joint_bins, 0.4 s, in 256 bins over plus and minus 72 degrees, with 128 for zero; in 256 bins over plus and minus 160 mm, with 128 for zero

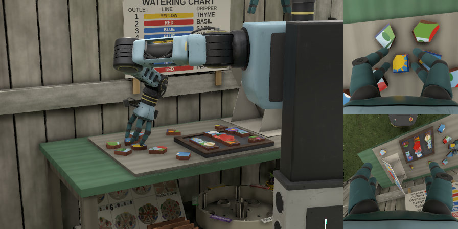R joints 147 6 -119 61 148 -104 -43, 442 -36 504, 0 0 -100, 0 100 0, 112, tips 19 -66 131, 19 66 131, -19 66 131, -19 -66 131. L joints 84 66 -108 93 -111 82 47, 445 453 54, -9 38 -92, 97 23 0, 48, tips 19 32 131, 19 -32 131, -19 -32 131, -19 32 131. Torso joints 738. Base. Camera -1264 549 545, 96 -13 -23, -14 -99 -1

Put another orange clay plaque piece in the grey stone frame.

128 128 128 128 128 128 128 255 128 128 128 128 128 128 128 128 128 128 128 128 125 127 128 126 127 125 129 87 128 124 128 128 132 128 128 132 128 128 124 128 128 128 128 128
